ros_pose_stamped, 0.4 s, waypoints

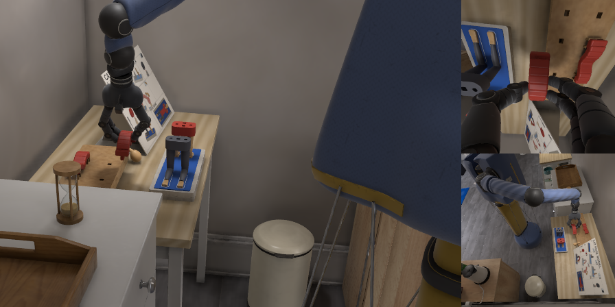R 846 -36 158, 15 -22 -96, 84 55 1, 30, tips 0 -27 176, 15 26 178, -15 25 178. Base. Camera -240 1053 801, 50 -76 -41, -82 -57 6
pose: {position: {x: 0.8458, y: -0.0357, z: 0.1575}, orientation: {x: 0.471, y: 0.872, z: -0.060, w: 0.120}}
gripper: {position: 0.0301}
thumb: {thumb_x: 0.0000, thumb_y: -0.0272, thumb_z: 0.1762}
index: {index_x: 0.0152, index_y: 0.0256, index_z: 0.1778}
middle: {middle_x: -0.0152, middle_y: 0.0253, middle_z: 0.1780}
base: {forward: 0.0000, left: 0.0000, turn_left: 0.000}

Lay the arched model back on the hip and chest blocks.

pose: {position: {x: 0.7632, y: -0.1527, z: 0.2407}, orientation: {x: 0.482, y: 0.866, z: -0.062, w: 0.116}}
gripper: {position: 0.0155}
thumb: {thumb_x: 0.0000, thumb_y: -0.0070, thumb_z: 0.1689}
index: {index_x: 0.0152, index_y: 0.0113, index_z: 0.1733}
middle: {middle_x: -0.0152, middle_y: 0.0084, middle_z: 0.1721}
